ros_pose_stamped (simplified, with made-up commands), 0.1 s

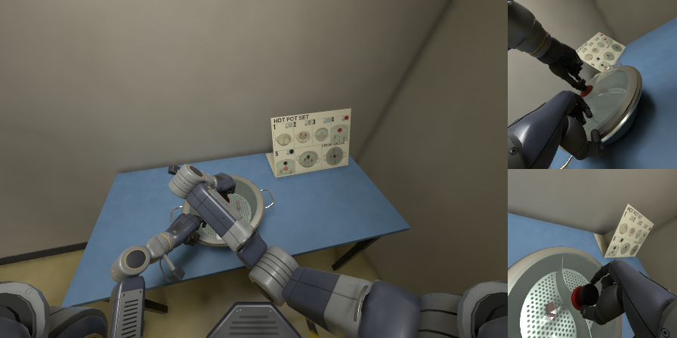R 495 120 936, -1 0 -100, 85 -52 -1, 29, tips 14 17 125, 15 77 125, 6 45 63, -10 43 56, -22 41 51. L 382 185 880, 32 -19 -93, -79 48 -37, 15, tips 19 -24 105, 18 -64 108, 6 -43 74, -10 -40 66, -22 -39 59. Base. Head 0 47. Camera 111 1 1491, 68 0 -73, 0 -100 0
right_pose: {position: {x: 0.4946, y: 0.1197, z: 0.9359}, orientation: {x: -0.872, y: -0.489, z: 0.005, w: 0.001}}
right_gripper: {position: 0.0287}
right_thumb: {thumb_x: 0.0144, thumb_y: 0.0171, thumb_z: 0.1247}
right_index: {index_x: 0.0153, index_y: 0.0770, index_z: 0.1252}
right_middle: {middle_x: 0.0061, middle_y: 0.0447, middle_z: 0.0629}
right_ring: {ring_x: -0.0101, ring_y: 0.0428, ring_z: 0.0561}
right_little: {little_x: -0.0218, little_y: 0.0411, little_z: 0.0512}
left_pose: {position: {x: 0.3824, y: 0.1848, z: 0.8797}, orientation: {x: -0.483, y: 0.855, z: -0.165, w: 0.094}}
left_gripper: {position: 0.0147}
left_thumb: {thumb_x: 0.0186, thumb_y: -0.0240, thumb_z: 0.1049}
left_index: {index_x: 0.0176, index_y: -0.0643, index_z: 0.1078}
left_middle: {middle_x: 0.0062, middle_y: -0.0431, middle_z: 0.0739}
left_ring: {ring_x: -0.0098, ring_y: -0.0403, ring_z: 0.0661}
left_little: {little_x: -0.0215, little_y: -0.0393, little_z: 0.0593}
base: {forward: 0.0000, left: 0.0000, turn_left: 0.000}
head: {pan: -0.001, tilt: 0.819}

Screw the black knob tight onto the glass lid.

right_pose: {position: {x: 0.4936, y: 0.1203, z: 0.9362}, orientation: {x: -0.731, y: -0.682, z: 0.006, w: 0.000}}
right_gripper: {position: 0.0314}
right_thumb: {thumb_x: 0.0146, thumb_y: 0.0145, thumb_z: 0.1246}
right_index: {index_x: 0.0154, index_y: 0.0784, index_z: 0.1259}
right_middle: {middle_x: 0.0061, middle_y: 0.0440, middle_z: 0.0684}
right_ring: {ring_x: -0.0101, ring_y: 0.0408, ring_z: 0.0621}
right_little: {little_x: -0.0209, little_y: 0.0391, little_z: 0.0562}
left_pose: {position: {x: 0.3820, y: 0.1850, z: 0.8763}, orientation: {x: -0.484, y: 0.854, z: -0.166, w: 0.093}}
left_gripper: {position: 0.0184}
left_thumb: {thumb_x: 0.0185, thumb_y: -0.0204, thumb_z: 0.1059}
left_index: {index_x: 0.0173, index_y: -0.0642, index_z: 0.1078}
left_middle: {middle_x: 0.0062, middle_y: -0.0432, middle_z: 0.0741}
left_ring: {ring_x: -0.0099, ring_y: -0.0403, ring_z: 0.0662}
left_little: {little_x: -0.0216, little_y: -0.0395, little_z: 0.0592}
base: {forward: -0.0002, left: 0.0001, turn_left: 0.000}
